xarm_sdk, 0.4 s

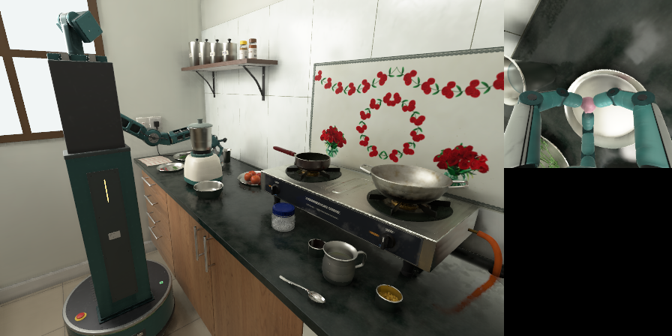R 94 -673 54, 4 -29 -95, -23 93 -29, 20, tips 0 -18 136, 16 9 136, -16 9 135. Base. Camera -1360 103 503, 77 -56 -30, -59 -81 0
arm.set_servo_cartesian([93.8, -672.5, 54.3, -162.8, -2.0, -166.8])
arm.set_gripper_position(115)
arm.move_thumb(0.0, -18.4, 135.6)
arm.move_index(15.6, 9.0, 136.1)
arm.move_middle(-15.8, 9.1, 135.2)
base.move(0.0, 0.0, 0.0)

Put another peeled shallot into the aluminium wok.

arm.set_servo_cartesian([91.9, -669.6, 65.0, -163.0, -1.9, -166.8])
arm.set_gripper_position(29)
arm.move_thumb(0.0, -14.2, 133.3)
arm.move_index(8.4, 4.4, 131.9)
arm.move_middle(-9.6, 5.6, 131.8)
base.move(0.1, 0.0, 0.0)
